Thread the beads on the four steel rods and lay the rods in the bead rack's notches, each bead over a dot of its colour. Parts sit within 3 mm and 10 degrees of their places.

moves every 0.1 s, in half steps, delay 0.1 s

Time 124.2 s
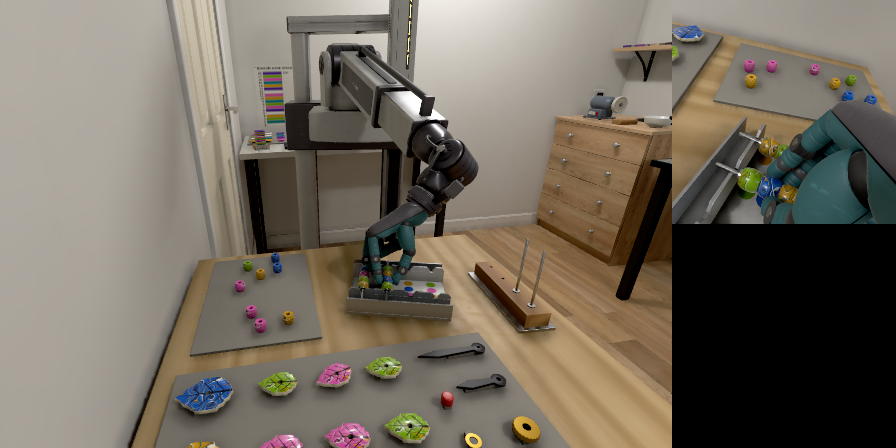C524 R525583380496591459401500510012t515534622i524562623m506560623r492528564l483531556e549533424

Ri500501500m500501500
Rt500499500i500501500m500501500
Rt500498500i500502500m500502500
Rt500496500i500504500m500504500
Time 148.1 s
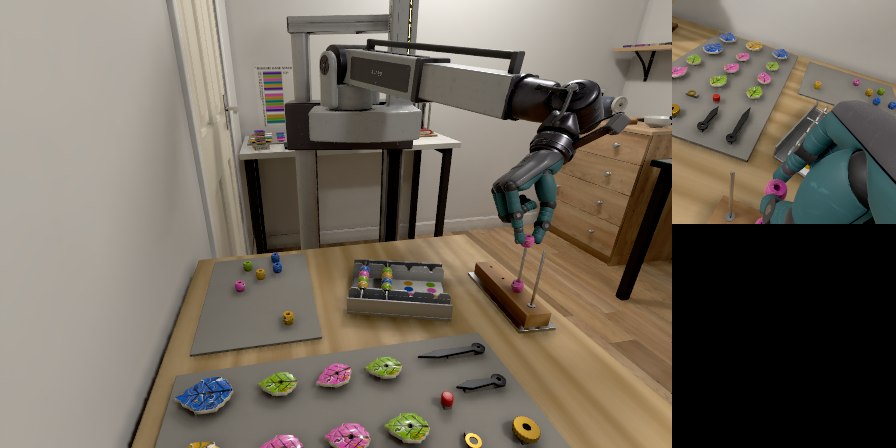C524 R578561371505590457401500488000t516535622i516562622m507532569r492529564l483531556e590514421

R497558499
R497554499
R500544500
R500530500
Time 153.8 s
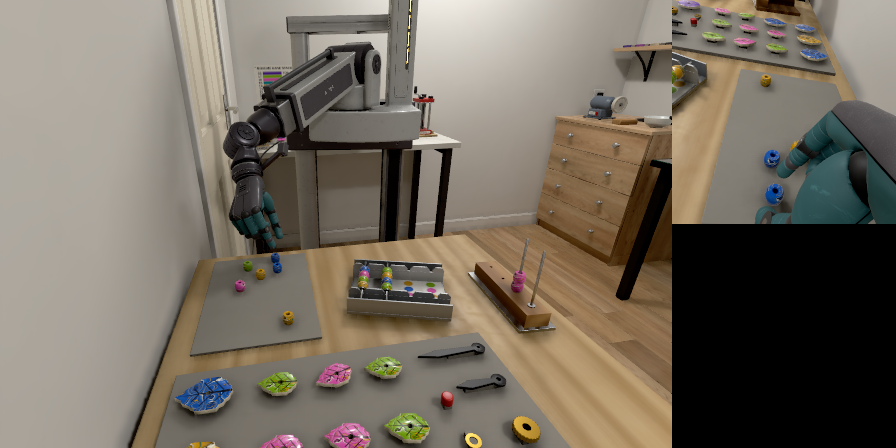C524 R471580413541591493483500401013t515525622i515570623m507536587r492531578l481532570e464529464

R502502499
hold
R502502499
R504502498
hold
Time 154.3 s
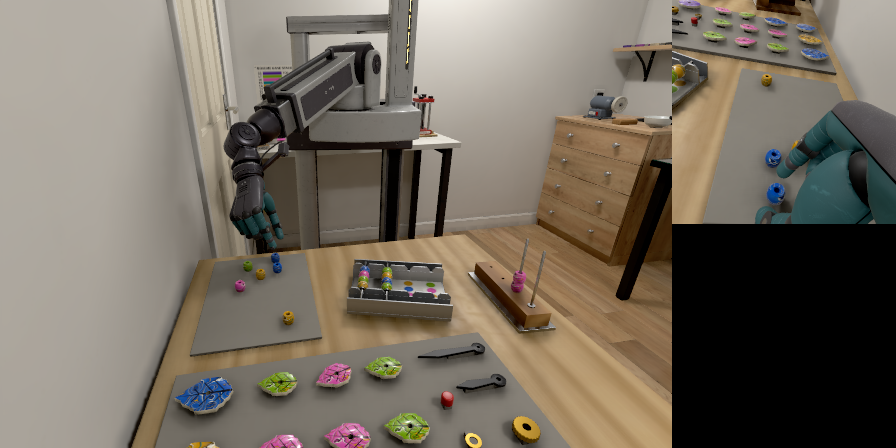C524 R471580413541591493483500401013t515525622i515570623m507536587r492531578l481532570e464529464

hold
hold
R496512491
R495522483
R496526485
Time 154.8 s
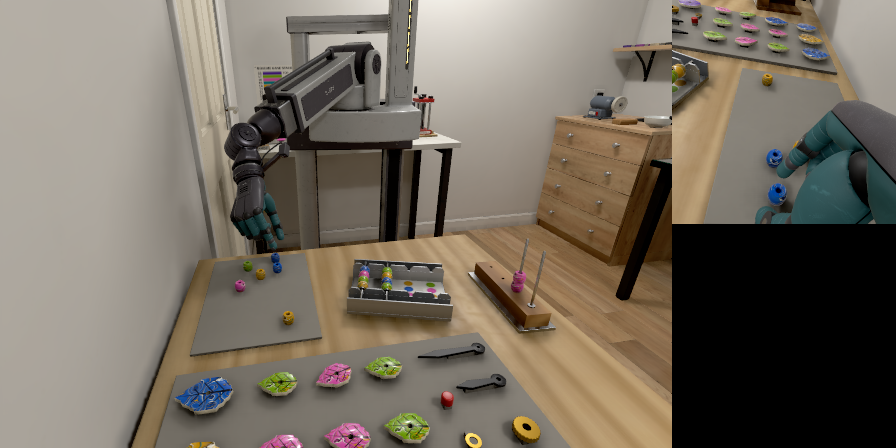C524 R471582412541591493483500401013t515525622i515570623m507536587r492531578l481532570e464531463

R497526488
R499522492
R498516496
R499508498
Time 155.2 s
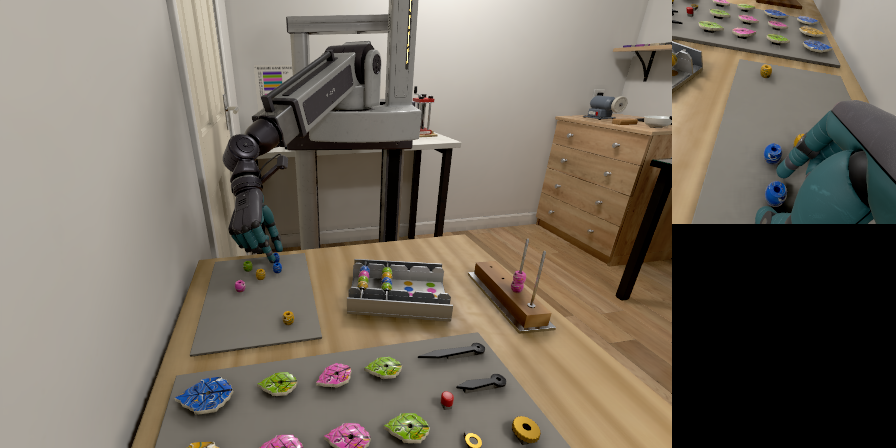C524 R471587410541591493483500401013t515525622i515570623m507536587r492531578l481532570e463534461

hold
hold
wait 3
R497500499
hold
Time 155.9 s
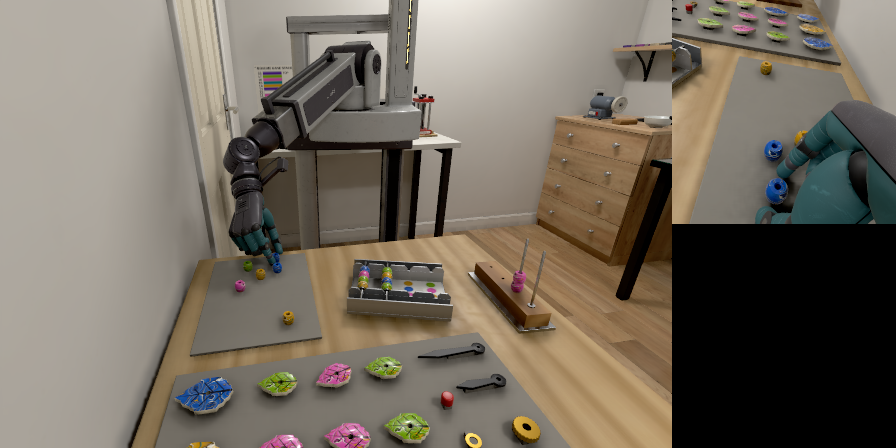C524 R470587410541591493483500401013t515525622i515570623m507536587r492531578l482532570e463535461

R499500498
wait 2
Rt500504500i500497500
Rt500508500i501494500
Rt500505500i501491499
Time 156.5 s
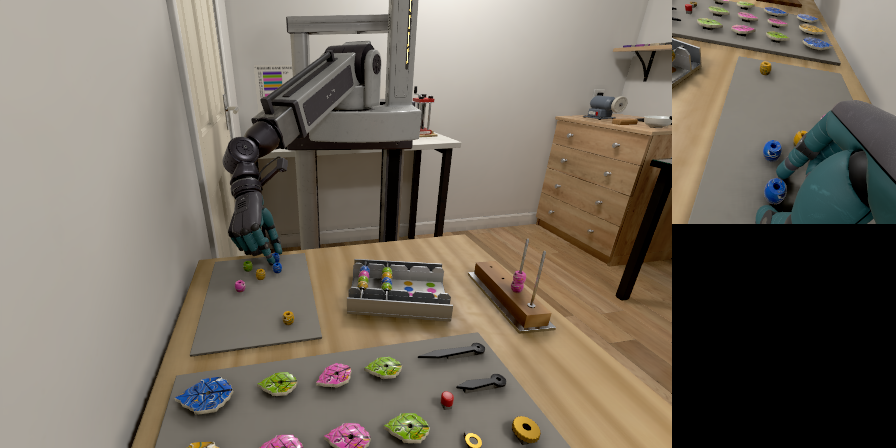C524 R470587410541591493483500401010t515527622i515568623m507536587r492531578l481532570e463535461

Rt499505500i500496500
Rt499505500i500496499
Rt500503499r500500499
Rt501507497i501492498m500499497r500499497l501500498
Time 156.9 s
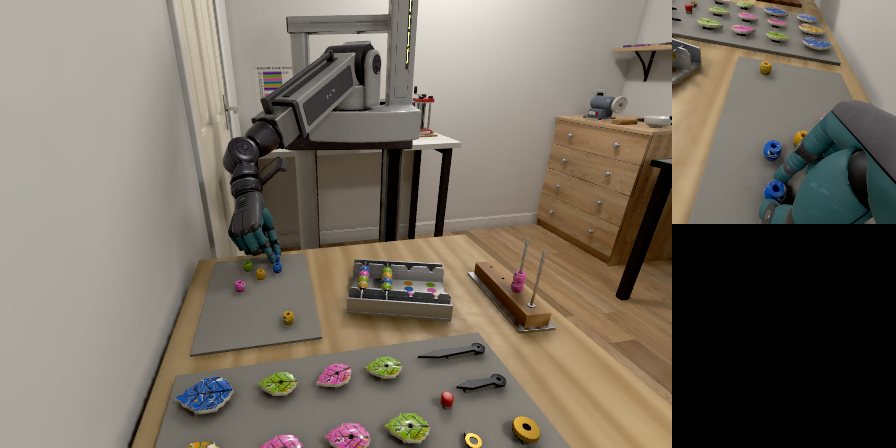C524 R470587410541591493483500401002t515532623i516563622m507536587r492531578l481532570e463535461

Rt502511495i502487497m500498496r500499496l502499496
R501490497m500498496r500499496
R501470497m500498496r500499496l502500496
R513456494506502498500m500498496r500499496l502500496
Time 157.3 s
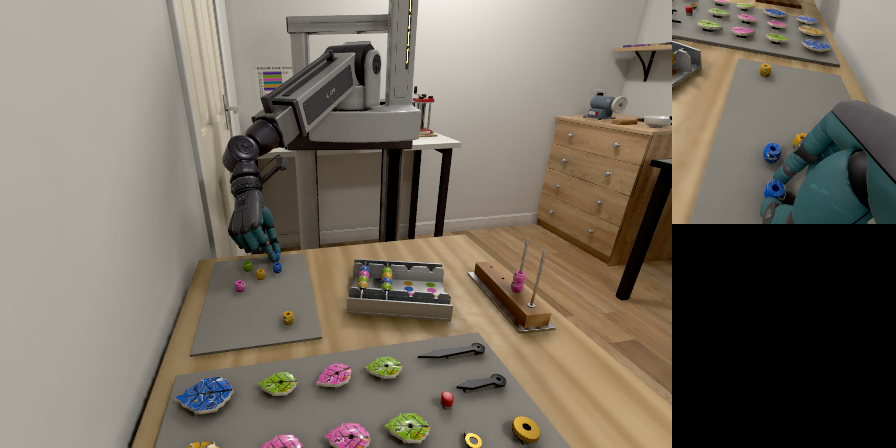C524 R470586409541591493483500401000t515533621i516561622m507534583r492530575l483531566e463534461

R528452488511506495500m500499496r500499496l501499496
R542458482515508496500m500499496r500499496l501499496
R551466478520510496500m500499496r500499496l500499496
R558472477521514498500m500499496r500499496
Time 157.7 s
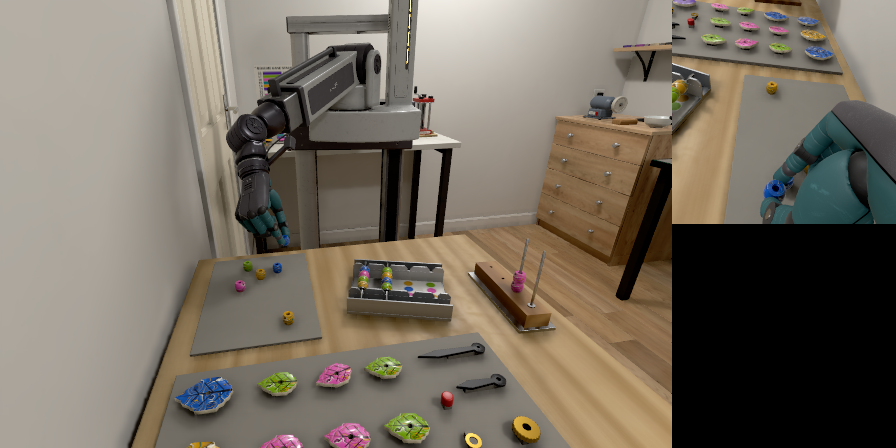C524 R477576407543590499479510403000t515533621i516561622m507533578r492529570l484530561e468525458

R561478476522516499500m500499496r500499496l500500498
R564480477520516500500m500499496r500500496
R561482476516518502500
R562482478514520503500m500500497r500500497l500501499
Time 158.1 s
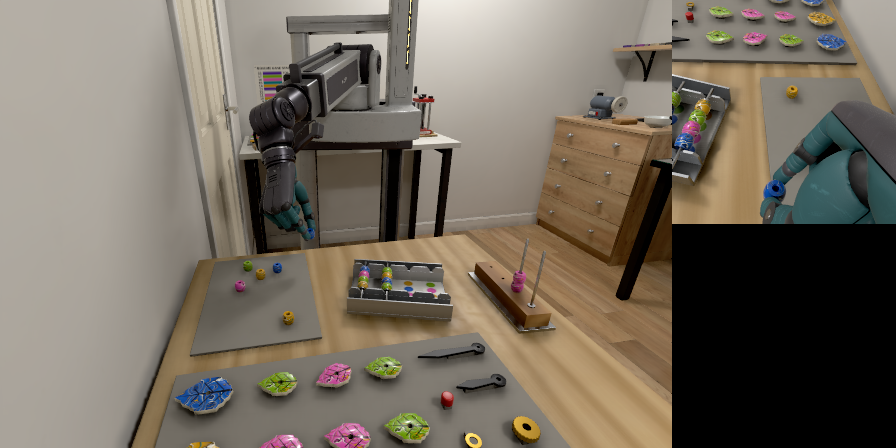C524 R491571402544590508467524409000t515533621i516561622m507532573r492528566l483530558e481517450

R564482477515522504500
R565482479513524505500
R565482479509524507500m500501499r500501498
R567482478506524508500
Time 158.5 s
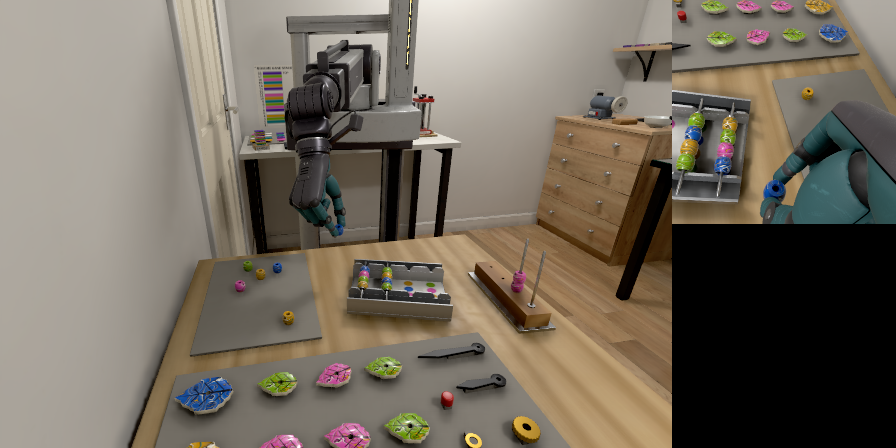C524 R505567398542590509451531419000t515533621i516561622m507532570r492528565l483531557e497512443

R567484478504526509500
R567482478501526508500
R569482479499526507500
R569484479497528508500
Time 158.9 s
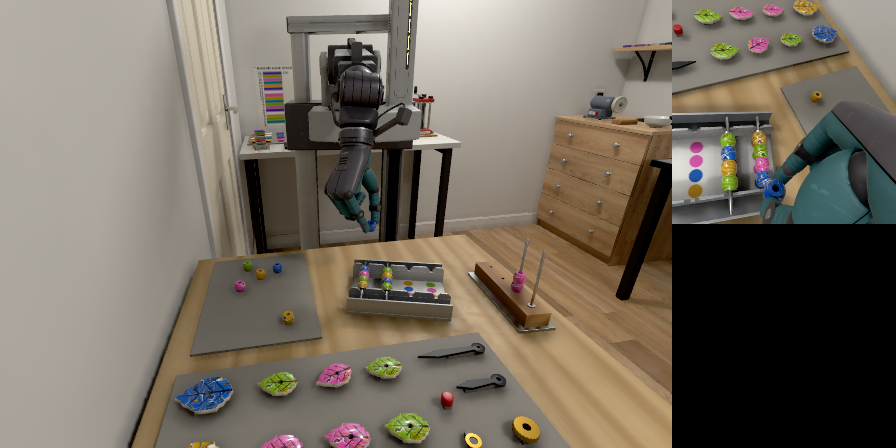C524 R520563393537593503434528430000t515533621i516561622m507533570r492529564l483531556e515508439

R569484479495528509500
R571484478491528510500
R574484479489528509500
R578484479488528507500
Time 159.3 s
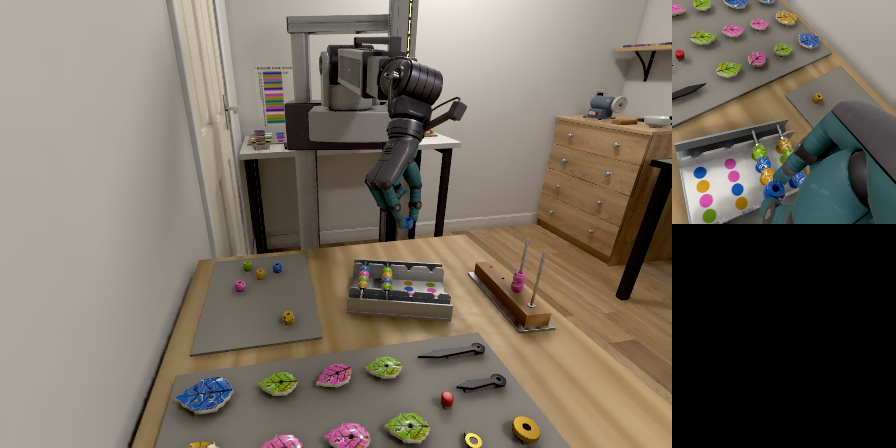C524 R536559388529595491419520445000t515533621i516561622m507533570r492529564l483531556e534506436

R579486477485530506500
R581486476483530507500
R582488478482528508500
R582490478481528506500
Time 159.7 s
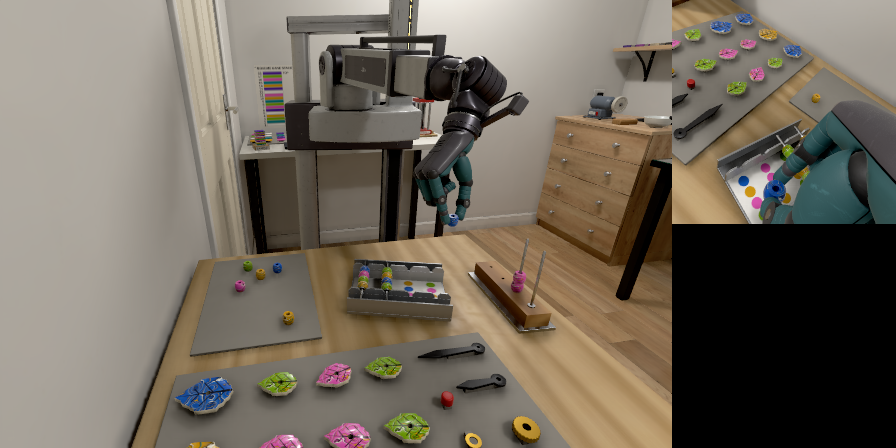C524 R554556383519595474407509463000t515533621i516561622m507533570r492529564l483531556e556506433

R584490477482528503500
R577492478485524504500
R565496479490520502500
R549498483494516501500
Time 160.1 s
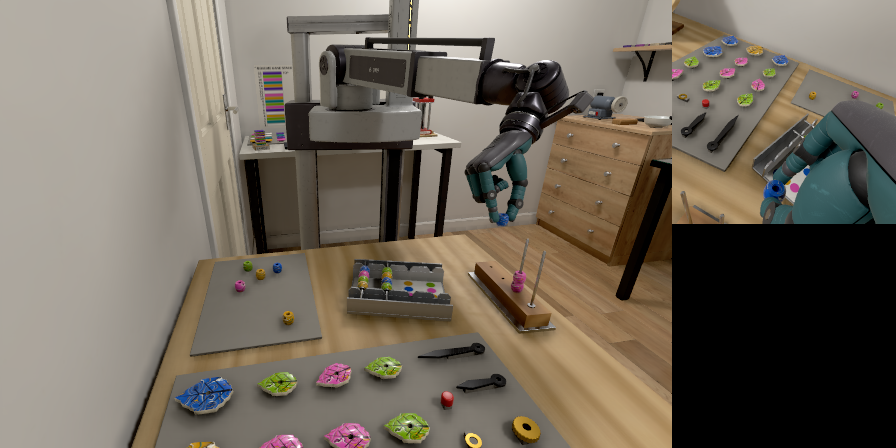C524 R571554378509591460402501481000t515533621i516561622m507533570r492529564l483531556e579508429

R534498488496510502500
R517500493
R506500498500502500500
hold
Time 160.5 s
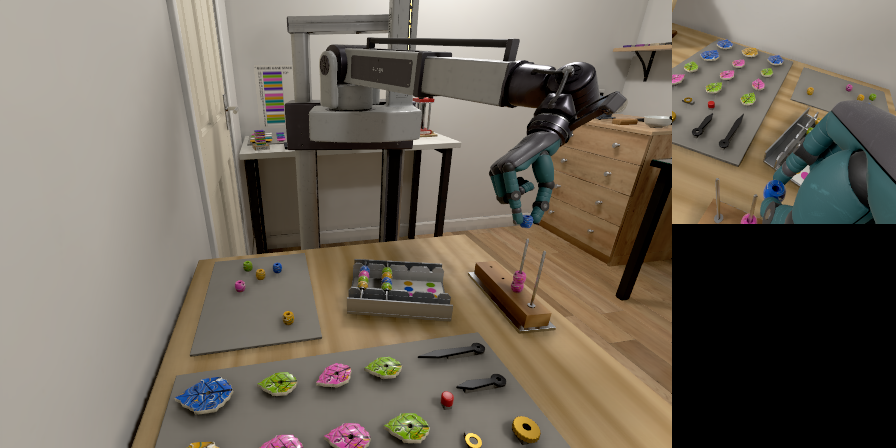C524 R578553375505590457401500488000t515533621i516561622m507533570r492529564l483531556e589508425

hold
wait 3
R497500497
hold
R497500499
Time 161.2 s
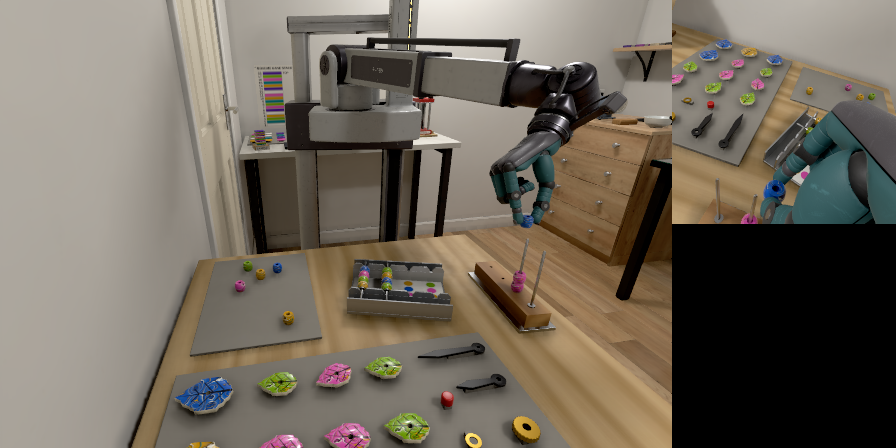C524 R578553375505590457401500488000t515533621i516561622m507533570r492529564l483531556e589508425

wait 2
R498504486t503510497
R497510473
R497518477
R497522488
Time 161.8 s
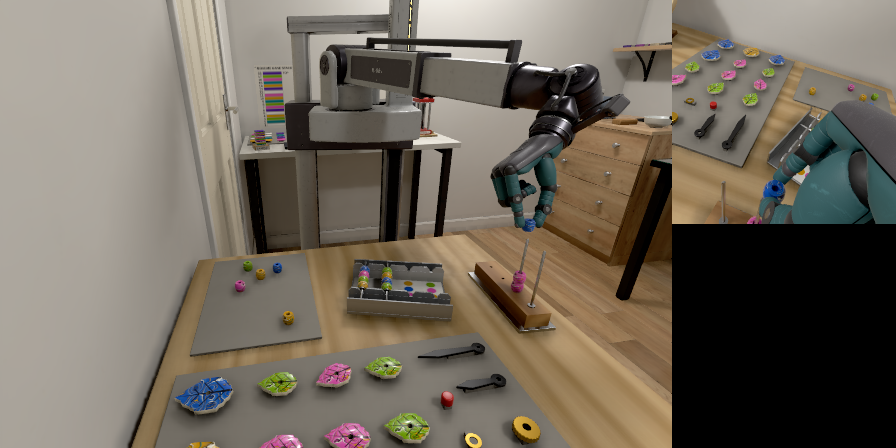C524 R577554373505590457401500488000t516533621i516561622m507533570r492529564l483531556e589509422

R497528497
R497536499
R497548499
R497556499
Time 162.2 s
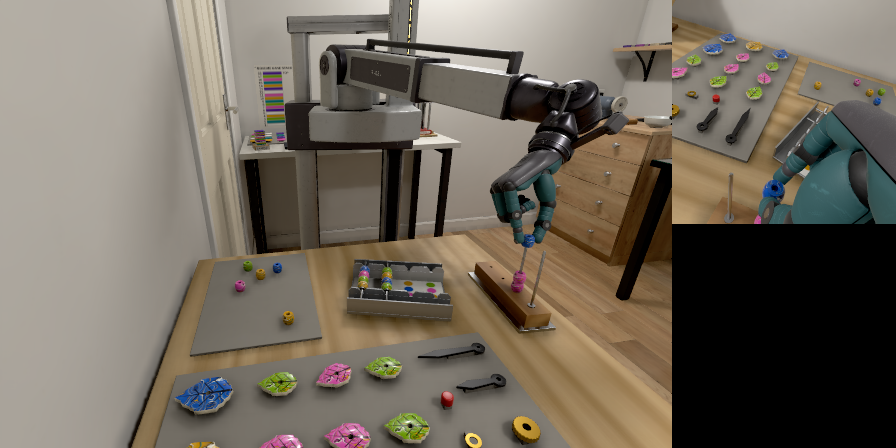C524 R577561371505590457401500488000t516533622i516561622m507533570r492529564l483531556e589515421

R498548501
R499532498
R497516499
R497504499
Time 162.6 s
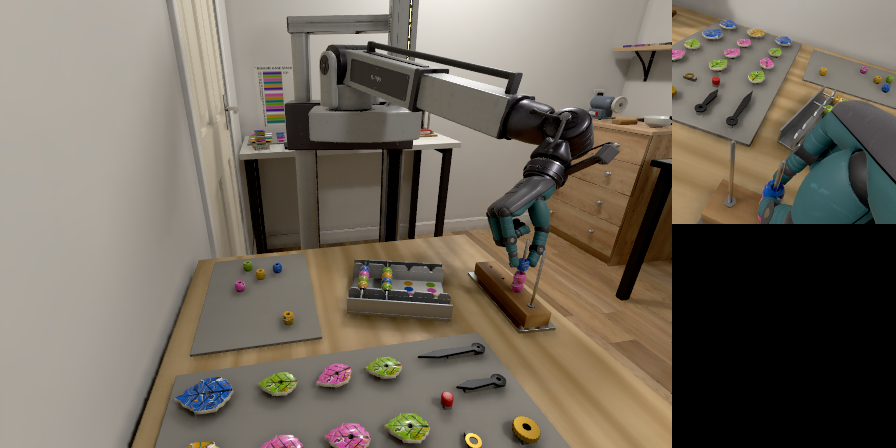C524 R577571371505590457401500488000t516533622i516561622m507533570r492529564l483531556e589524421

hold
Rt500510497
Rt500508498i501492498
Rt500503499i500497499
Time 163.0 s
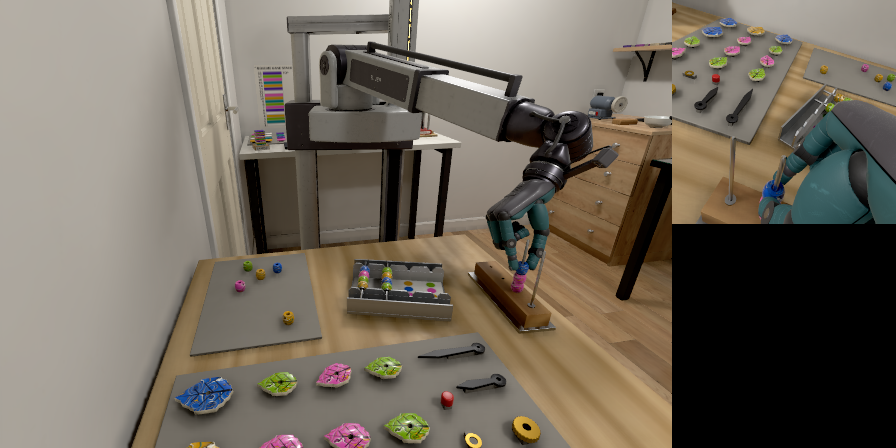C524 R577572371505590457401500488000t516533622i516561622m507533570r492529564l483531556e589524421

Rt501500500i500501500r500500501
Rt501500500r500500501
Rt501499500i500501500r500500499
Rr500500499
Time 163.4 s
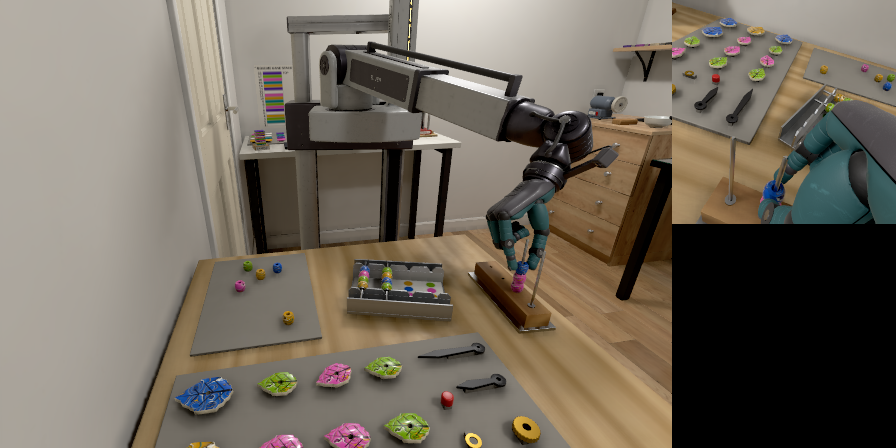C524 R577572371505590457401500488001t516531622i516562622m507533570r493529565l483531557e589524421

Rt500497499i499503500
Rt500494500i499507501m500500504r500500503l500500503
Rt499495500m500501505r499501506l500500505
Rm500502511l500501510
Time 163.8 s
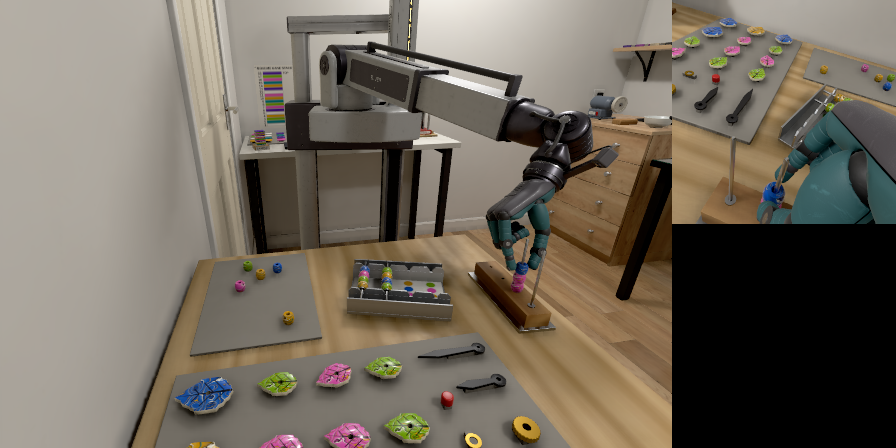C524 R577571371505590457401500488006t516528622i515566622m507533571r493529565l483531557e589524421

R496498502m500501506l500500506
R490486513502498499500t499500500m500501504r500501503
R476476521504496498500m499501503r500501503l500501502
R447480514507490495500l500501502
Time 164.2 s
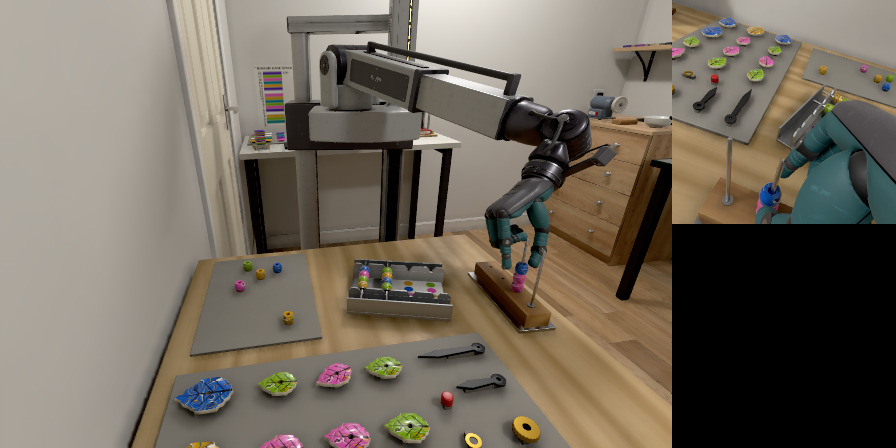C524 R576570373506590458401501487012t515525622i515570623m507534580r492530572l482531565e586521423

R417490499509482492500m500501503r499501503l500501502
R399502487509476492500m500501503r499501503l500501502
R394508481508476492500m500501503l500501502
R393512479506478493500m500501503r500500502l500501502
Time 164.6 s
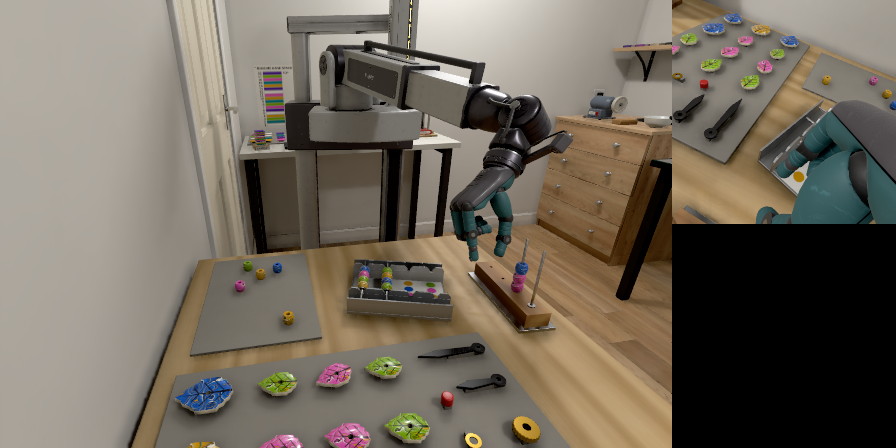C524 R561568373515592464403506476012t515525622i515570623m506535583r491531576l482532567e569518424

R391512479502478495500
R390512482501478497500
R391512484499478498500m500500501l500500502
R391514484496480500500
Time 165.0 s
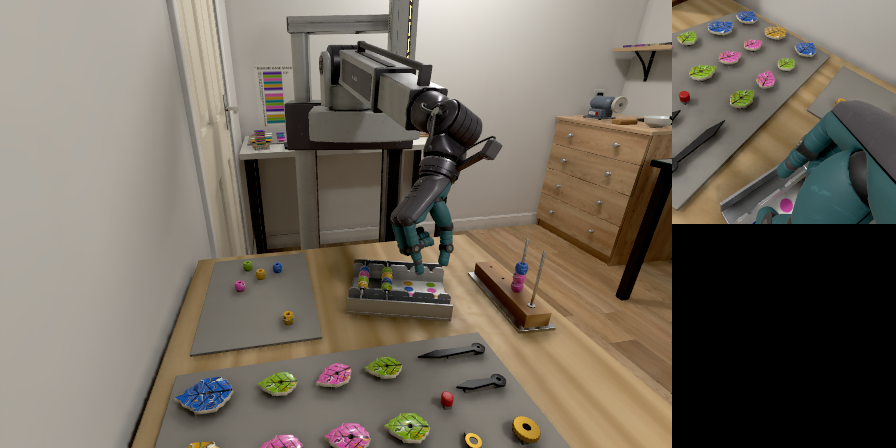C524 R538571369524592471409511459013t515525622i515570623m506536586r491532578l482533569e544519423

R393514485494482501500
R393516485494484501500
R394518487493484503500
R397520488492486506500
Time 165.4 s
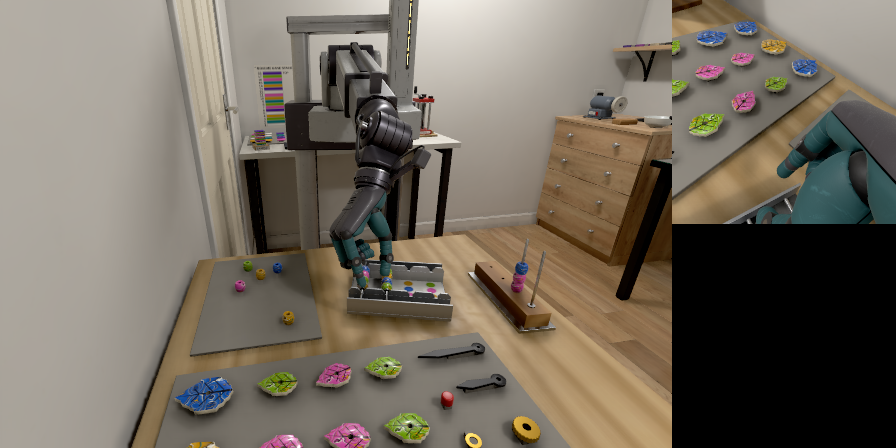C524 R514574366529591471416510446013t515525622i515570623m506536587r491532578l481533570e520523423

R403518487492488506500
R417518490492490506500
R433514492493492505500
R452510495495494504500
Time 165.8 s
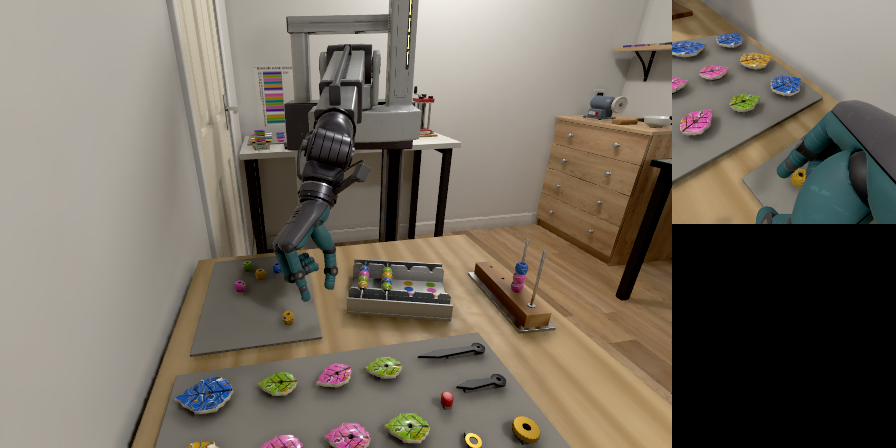C524 R494578364528591469422503438013t515525622i515570623m506536587r491532578l481533570e502528423

R471508497
R487504499498500501500
R496502500498500501500
hold
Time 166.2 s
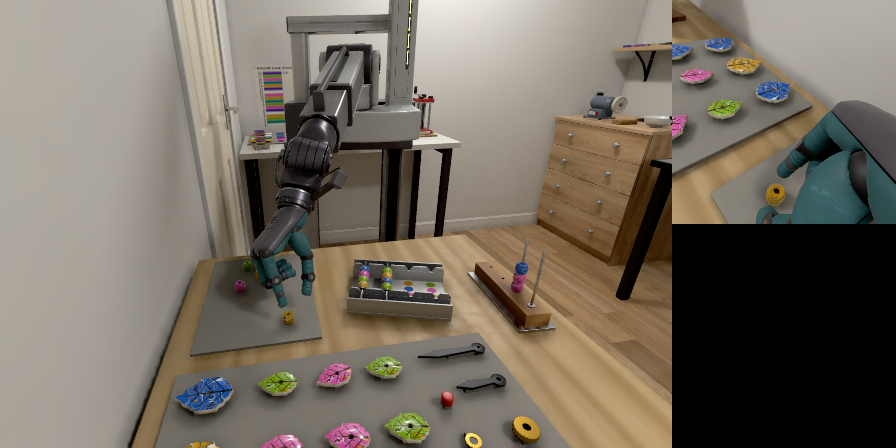C524 R486580363528590467424500435013t515525622i515570623m506536587r491532578l481533570e495530424

R499500498
hold
hold
R502500499
hold
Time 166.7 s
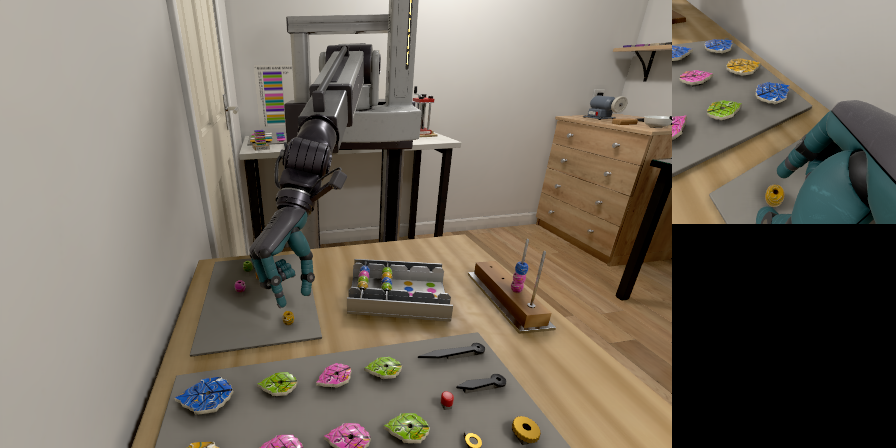C524 R486580363527590467424500435013t515525622i515570623m506536587r491532578l481533570e495530424

hold
hold
R493512494
R489524490
R489526490
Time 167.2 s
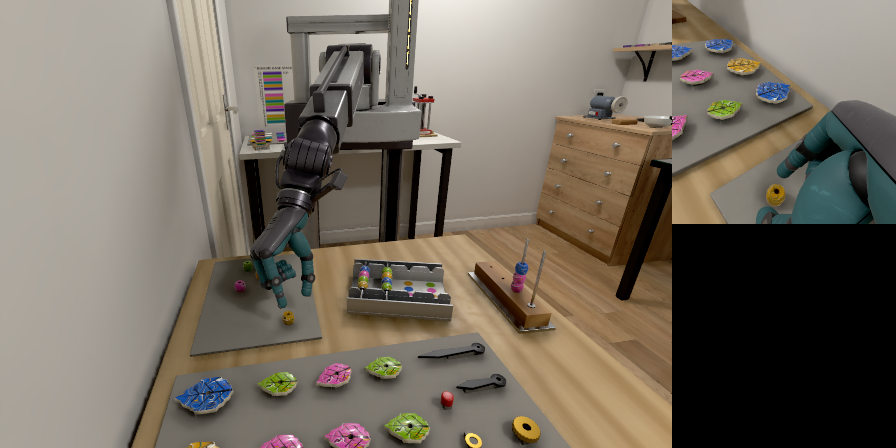C524 R486581363527590467424500435013t515525622i515570623m506536587r491532578l481533570e495531423

R491524493
R494522496
R497518499
hold
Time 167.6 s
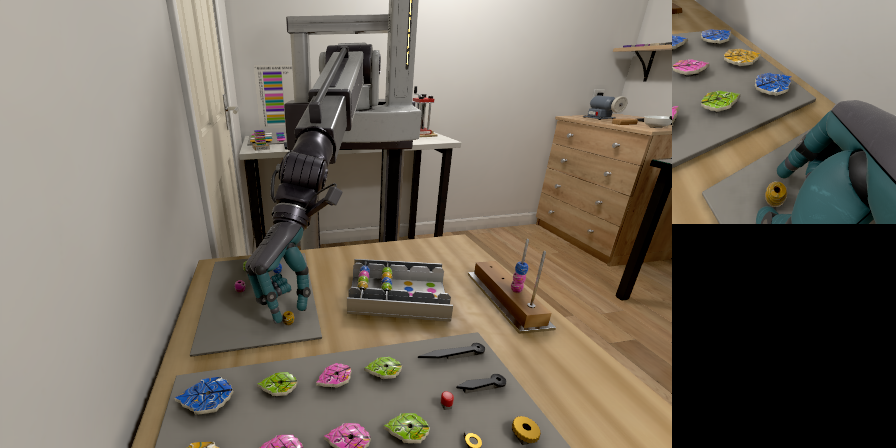C524 R484586361528590467424500435013t515525622i515570623m506536587r491532578l481533570e494536422

R499502498
hold
hold
Rt500501500i500496499
Rt500505500i501493499
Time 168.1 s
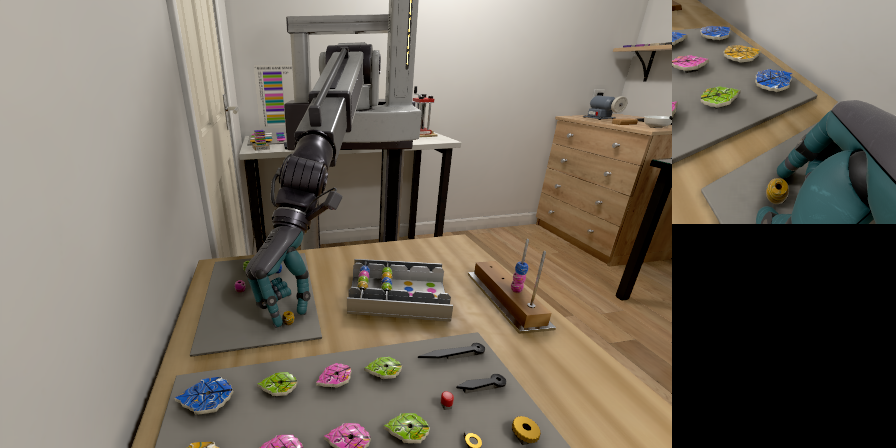C524 R484587361528590467424500435012t515525622i515570623m506536587r491532578l481533570e494537421

Rt500508500i501495499
Rt500509500i501495499
Rt500504500i500495499
Rt500499500i500502501
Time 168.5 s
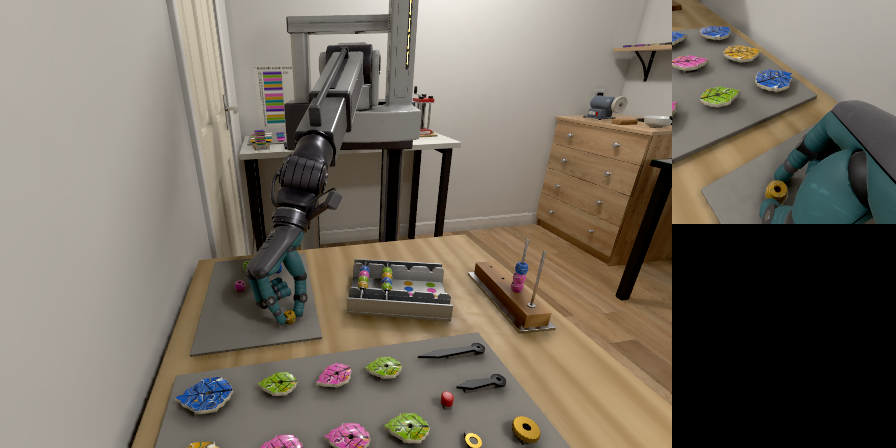C524 R484587361528590467424500435002t515533622i516563622m506536587r491532578l481533570e494537421

Rt501504498m500500499r500499498l501500499
Rt501509496i501497499m500498496r500499496l501499497
R500498500t501513496i501490498l502499496
R502480499m500498496r500499496l502499496
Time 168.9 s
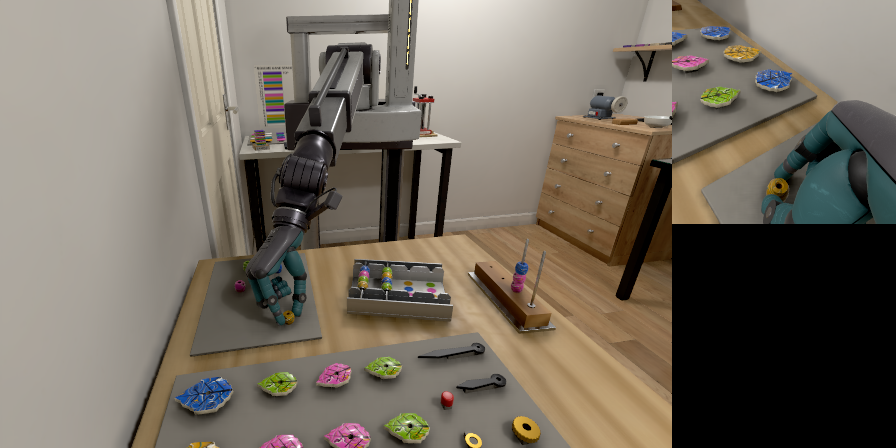C524 R484587361528590467424500435000t515536620i516565622m506535584r491531576l482532568e494537421

R506458499502502499500t501509498i501490498m500498496r500499496l502500496
R526446504504504498500t501506498i501492498m500498496r500499496l501499496
R551444506505508496500t501503499i500496499m500499496r500499496l501499496
R576448511507512495500t501503499m500499496r500499496l500500497
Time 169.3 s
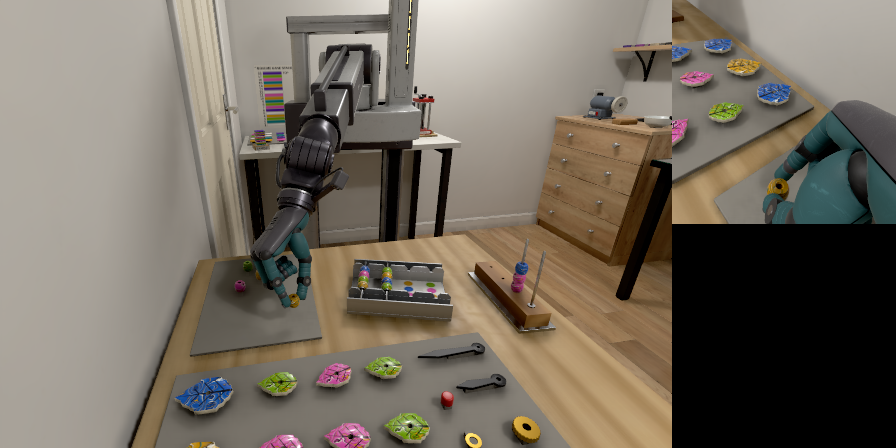C524 R488578362528591468422501437000t515536621i516564622m507533580r492530572l484531562e496530422

R590454511509514496500t502505499r500499496
R597462513509516496500t501506498i501494499m500500496r500499496l500500499
R600468514507518497500t501507498i501493499r500500496l500500499
R600468514504518498500t501508497i501491498m500500496r500500496l501500498
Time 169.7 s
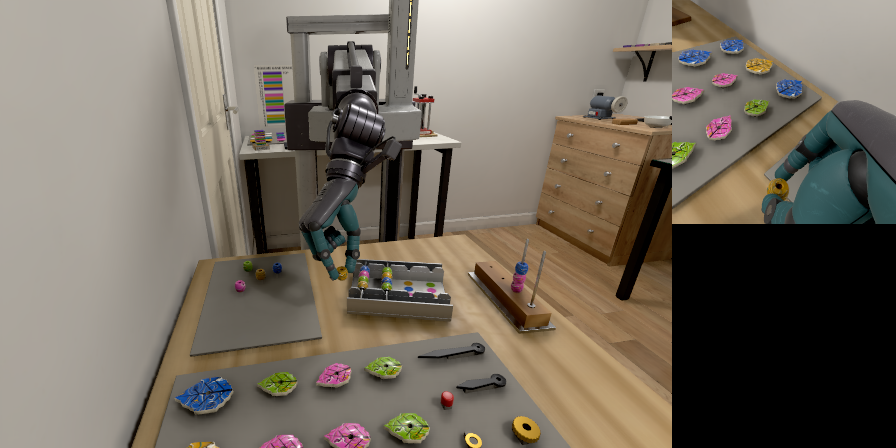C524 R508568365527592470416507447000t515536621i516564622m507532575r492528568l483531559e514519422

R600468514503518501500t501509497i501490498m500500496
R600470516503518501500r500500497
R600472516501520502500t501510497m500500498r500500497
R602476515499520503500
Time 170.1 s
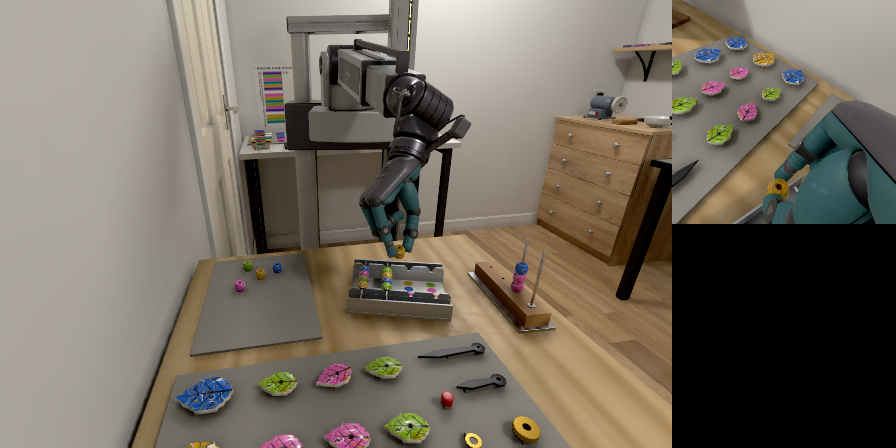C524 R530561368521592467409507460000t515536621i516564622m507533571r492528565l484531557e536513423

R601476513497518503500i502490498m500500499
R602478515495518504500
R602482515494518502500
R598486515494518502500
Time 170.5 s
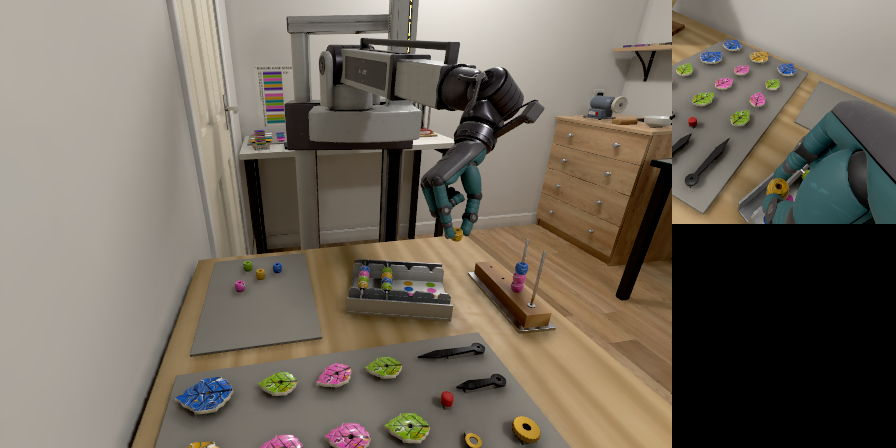C524 R553556372513591462403503474000t514537621i516564623m507533570r492528565l484531557e560509424

R593488514496516502500
R579492512498514501500t503510496
R562494508498510501500
R544498505498506501500t502509497i500491498
